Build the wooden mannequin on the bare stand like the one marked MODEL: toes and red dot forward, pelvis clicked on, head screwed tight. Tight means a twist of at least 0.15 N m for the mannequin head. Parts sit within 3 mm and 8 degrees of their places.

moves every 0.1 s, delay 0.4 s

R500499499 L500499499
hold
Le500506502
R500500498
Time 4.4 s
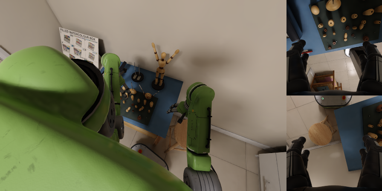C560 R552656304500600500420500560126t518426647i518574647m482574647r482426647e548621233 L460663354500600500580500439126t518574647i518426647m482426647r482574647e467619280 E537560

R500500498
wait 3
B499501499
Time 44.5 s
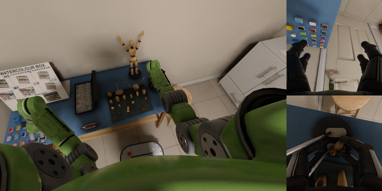C563 R522702383511598514553506415027t518478647i518522646m482513645r482478647e534617303 L352666278452583471552499414124t518570646i518430646m482430647r482570647e437633247 E490562

R493498505498458499500t500503499i500492497m500480496r500505499
R492505501499459500500t500507498i500490496m500468493r500510497
R493506496499458500500i500494497m500470493
R494507491498458500500t500497501i500493500m500494498r500497501
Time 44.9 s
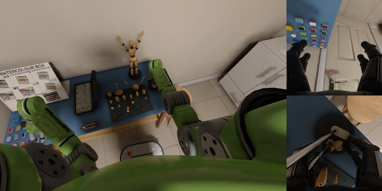C563 R522699382505599514589502455044t518478647i518539649m482543651r482478647e535615302 L351666278452583471552500414124t518570646i518430646m482430647r482570647e437633247 E490562

R492508493495459498500t500493502i500493501e497497513 Le500499500
R490510497493460495500t500492502r500492502
R491511499492463493500t500495501
R494511500493468492500i500499500
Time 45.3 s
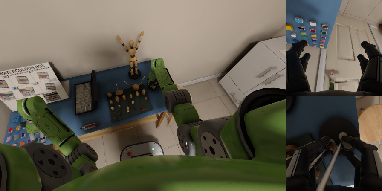C563 R520699384496599514599502512028t518484645i518528646m482518646r482486645e536614303 L352666278452583471552499414124t518570646i518430646m482430647r482570647e437633246 E490562

R497513498496477494500t500499500i500501500
R498516494497486496500t500501499
Ri500502501
R500515489499498497500t500502499i500503502
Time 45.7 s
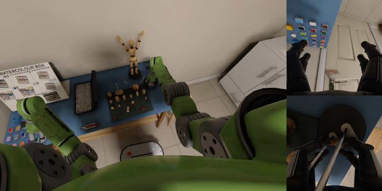C563 R516701383495600503578502563029t518476647i518521646m482521646r482479647e534609311 L352666278452583471552500414124t518570646i518430646m482430647r482570647e437632246 E490562

Rt500502500
Rt500502500i500503503
Rt500502500i500504503
R499516490500502496500t500502500i500504504
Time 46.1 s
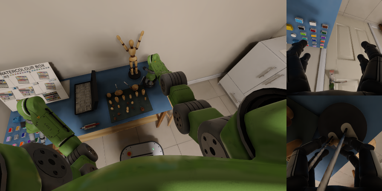C563 R516702386498600498562502578029t518476647i518520645m482522646r482478647e531605320 L352666278452583471552500414124t518570646i518430646m482430647r482570647e437632246 E490562

R498519490500505496500e495512497
R498521491500508496500i500506504
R498525490499508496500
R498530489499505496500i500510505
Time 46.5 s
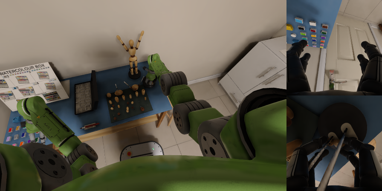C563 R516702386498600498563502578027t518478647i518520645m482522646r482478647e532605319 L352666278452583471552500414124t518570646i518430646m482430647r482570647e437632247 E490562

R498535487500502496500i500513506
R498536485i500516507m500503503
R497536482i500508506m500503504r500504500
Ri500504505m500497504r500505500
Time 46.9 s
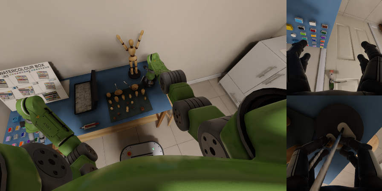C562 R515702388499600499571502570021t518478647i518514644m482520645r482478647e531604322 L351665279452583471552500414124t518570646i518430646m482430647r482570647e437632247 E490562

Rt500502499i500503504m500495504r500505500
Rr500505500
R498501501500500500500t500503499i500507504m500502504r500503500
Rt500507498i500503502m500502502r500505498 L498502501
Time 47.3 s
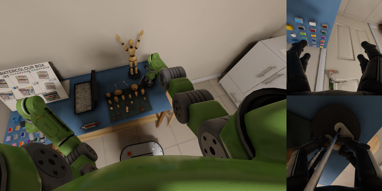C562 R515703390497600499572503570018t519476647i518510643m482518643r482480647e530603326 L351665279452583471552500414124t518570646i518430646m482430647r482570647e436632248 E490562

hold
Rt500505499i500497499m500500499r500504498
hold
Rt500504500i500495499m500496500r500505499
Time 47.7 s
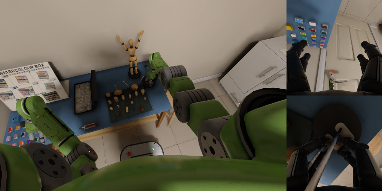C563 R516702389494600496572507569019t519476647i518511645m482515646r482485647e531602326 L351665278452583471552500414124t518570646i518430646m482430647r482570647e437632247 E490562

R499504497t500505499i500494498m500494499r500506498
R499502498t500504499i500500499m500495499r500502499
R498497498t500501500i500504501m500499501r500497501e498506495
R499493498501501498500i500506501e499508491
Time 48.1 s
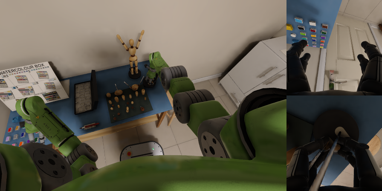C563 R516703389496600497572505570012t519482645i518510644m482516645r482489645e532602325 L352665278452583471552500414124t518570646i518430646m482430647r482570647e437632246 E490562

R501491499501503498500t500498501i500507502m500503501r500494502
R503491500502505498500t500496501i500508502m500506501r500492502
R505492502502506498500t500495501i500509502m500508501r500491501e501506495
R506494502502507498500r500493501e501506497
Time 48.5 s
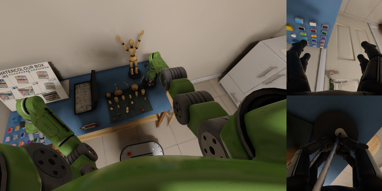C563 R516702389496600497572505570007t519486645i518509644m482511644r482491644e532603323 L352665277452583471552499414124t518570646i518430646m482430647r482570647e437632245 E490562

R506494503501507497500e501501499
R505493503501507497500
R504492503501506498500
R504492503501505498500
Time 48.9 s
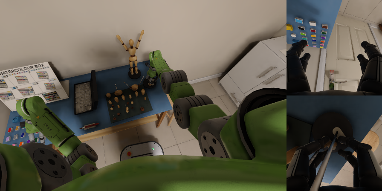C563 R518699390497600499576503565020t519482646i518518646m482518646r482482646e533605321 L352665277452583471552499414124t518570646i518430646m482430647r482570647e437632246 E490562

R503492501501504498500
R502492501501504498500
R502491501501504498500
R502491501501504498500
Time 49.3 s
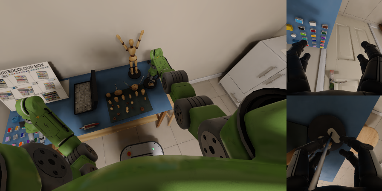C563 R520696392499600500582501558024t519480646i518520646m482520646r482480646e534605321 L352665278452583471552499414124t518570646i518430646m482430647r482570647e437632246 E490562

R502491501501503498500
R502493501t500504499
R502495501501502499500t500505499
Rt500506498
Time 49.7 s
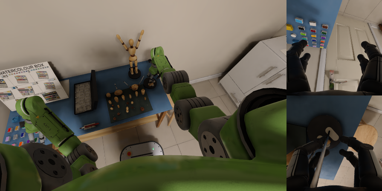C563 R522694393500600500584500554026t519478647i518520646m482520646r482480646e534605321 L352665278452583471552499414124t518570646i518430646m482430647r482570647e437632246 E490562

R501498501t500507498
Rt500508498
Rt500509498
R501497500t500504498i500505500m500505500r500495500
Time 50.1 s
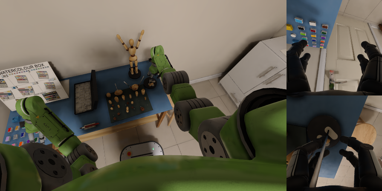C563 R522692393502600501586498552028t518476648i518520646m482520646r482480646e534605321 L352665278452583471552499414124t518570646i518430646m482430647r482570647e438632246 E490562

R502492500t500497498i500511500m500511500r500489500
R503486499t501495498
R502478499t501495498 L501499499
R501474498t501497499
R501471498t500497500
R500470498t500498501
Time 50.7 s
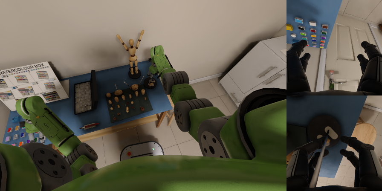C563 R522691393502600501586498552032t518476647i518524646m482524646r482476646e534605320 L352665278452583471552499414124t518570646i518430646m482430647r482570647e438632246 E490562

R501468499
R500465499
R501461499
R501460499
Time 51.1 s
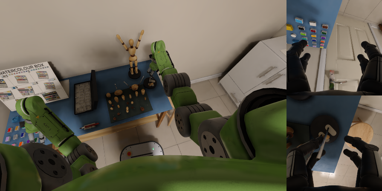C563 R523681393502600502586498551045t519470645i518531646m482531646r482469646e535604317 L352665278452583471552499414124t518570646i518430646m482430647r482570647e437632246 E490562

R501466498499500500500
R500476498
R500487499
hold
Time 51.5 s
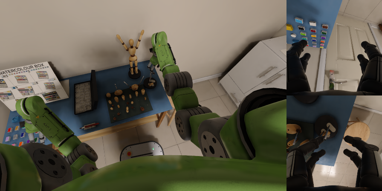C563 R523667393502600502586497551046t519469646i518531646m482531646r482469646e535600316 L352665278452583471552499414124t518570646i518430646m482430647r482570647e437632246 E490562

hold
R501500499
hold
hold
